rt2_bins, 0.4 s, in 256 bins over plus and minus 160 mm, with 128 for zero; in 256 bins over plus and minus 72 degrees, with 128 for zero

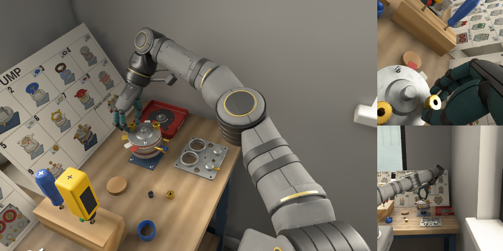R 535 -233 108, 0 0 -100, 33 94 0, 21, tips 13 22 105, 20 56 106, 5 56 105. Base. Camera 143 204 638, 33 -64 -69, -90 -43 -3

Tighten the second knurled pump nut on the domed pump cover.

0 128 128 128 128 128 128 255 128 131 128 128 122 128 128 123 128 128 128 128
